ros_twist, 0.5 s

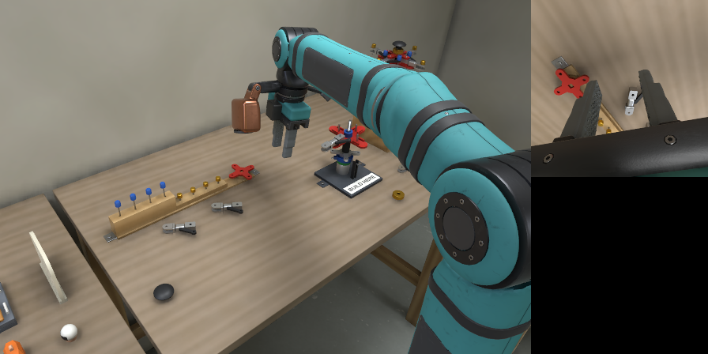R 587 -195 991, 3 10 -99, -96 26 0, 40. Camera -1 378 1499, 60 -54 -59, -66 -76 2

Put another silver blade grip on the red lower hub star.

twist: {linear: {x: 0.063, y: 0.195, z: -0.096}, angular: {x: 0.22, y: -0.11, z: -0.53}}
gripper: {position: 0.040}
